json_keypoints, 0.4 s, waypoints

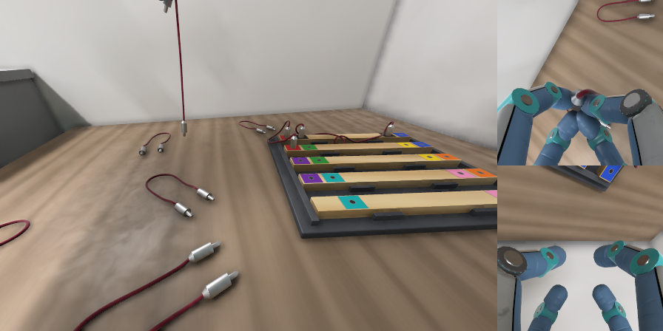R 460 -457 207, 51 -23 -83, 81 -20 55, 35, tips 0 -24 123, 24 0 123, 0 24 123, -24 0 123. L 567 114 286, 61 -15 -78, -16 -99 7, 3, tips 0 10 120, 15 0 122, 0 -6 117, -3 0 116. Base. Head -3 32. Camera 167 -5 199, 85 -4 -52, -5 -100 0
{"right": {"points": [399.0, -429.7, 306.9, 437.9, -451.4, 192.2, 482.3, -462.3, 222.4], "thumb": [0.0, -24.1, 123.3], "index": [23.7, 0.0, 123.3], "middle": [0.0, 24.1, 123.4], "ring": [-24.3, 0.0, 122.8]}, "left": {"points": [493.8, 131.9, 379.5, 565.2, 102.3, 287.0, 568.7, 124.7, 285.4], "thumb": [0.0, 10.0, 119.9], "index": [15.0, 0.0, 121.6], "middle": [0.0, -6.1, 117.0], "ring": [-3.4, 0.0, 116.4]}, "base": [0.0, 0.0, 0.000], "head": [-0.052, 0.550]}

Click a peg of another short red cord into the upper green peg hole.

{"right": {"points": [398.1, -429.8, 307.4, 437.2, -451.5, 192.8, 481.1, -462.4, 222.6], "thumb": [0.0, -24.7, 123.0], "index": [23.5, 0.0, 123.4], "middle": [0.0, 24.5, 123.4], "ring": [-24.0, 0.0, 123.1]}, "left": {"points": [528.9, 91.4, 354.7, 603.6, 51.9, 268.9, 604.9, 71.1, 263.5], "thumb": [0.0, -12.2, 102.7], "index": [-22.2, -1.0, 87.3], "middle": [0.0, 21.1, 92.7], "ring": [21.2, 0.0, 93.1]}, "base": [-0.1, -0.1, 0.001]}
